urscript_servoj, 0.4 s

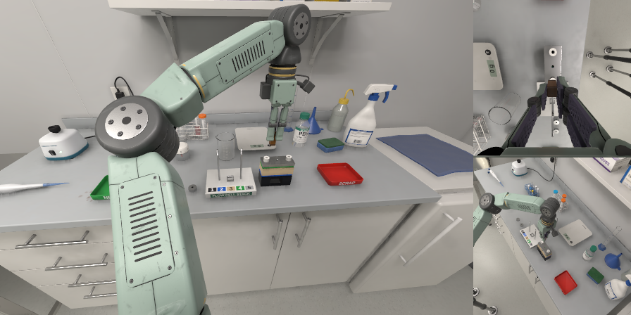R joints -8 121 73 77 61 112 28, 619 -310 190, 0 0 -100, -95 31 0, 15. Torso joints 572. Base. Camera 237 -34 420, 76 -32 -57, -39 -92 0
servoj([-0.1345, 2.1200, 1.2691, 1.3389, 1.0628, 1.9504, 0.4955])
rq_move(222)
set_torso([0.572])
set_base([0.000, 0.000, 0.0000])

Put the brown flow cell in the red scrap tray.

servoj([0.1304, 2.0965, 1.3948, 1.2255, 1.1160, 1.8883, 0.4078])
rq_move(233)
set_base([0.000, 0.000, -0.0001])
